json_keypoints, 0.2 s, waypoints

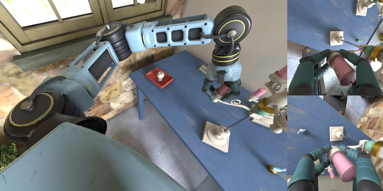R 509 -283 1104, -6 37 -93, -15 92 37, 16, tips 19 -16 130, 19 17 130, -19 17 130, -19 -16 130. L 464 -22 1103, 6 -37 -93, 15 -91 38, 18, tips 19 16 130, 19 -18 131, -19 -17 130, -19 14 130. Base. Camera 113 43 1421, 46 36 -81, 61 -79 0
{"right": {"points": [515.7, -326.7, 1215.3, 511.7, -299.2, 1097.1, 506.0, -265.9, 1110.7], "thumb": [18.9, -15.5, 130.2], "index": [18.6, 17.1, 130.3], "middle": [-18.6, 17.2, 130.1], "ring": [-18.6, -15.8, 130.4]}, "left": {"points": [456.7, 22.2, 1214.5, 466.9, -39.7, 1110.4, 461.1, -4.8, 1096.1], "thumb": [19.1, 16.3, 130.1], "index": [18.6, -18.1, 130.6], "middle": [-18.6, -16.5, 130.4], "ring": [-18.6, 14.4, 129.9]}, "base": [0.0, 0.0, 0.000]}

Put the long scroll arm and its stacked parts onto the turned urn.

{"right": {"points": [515.2, -326.0, 1213.1, 510.5, -293.6, 1097.1, 507.2, -273.7, 1104.8], "thumb": [18.1, 13.1, 113.4], "index": [18.6, -24.4, 101.9], "middle": [-18.6, -23.3, 102.4], "ring": [-18.6, 24.1, 101.4]}, "left": {"points": [456.3, 21.7, 1211.6, 465.2, -31.6, 1103.8, 461.6, -10.2, 1095.4], "thumb": [18.1, -11.7, 116.0], "index": [20.6, 23.9, 101.6], "middle": [-16.6, 24.5, 99.4], "ring": [-16.6, -24.6, 102.9]}, "base": [0.0, -0.1, 0.000]}
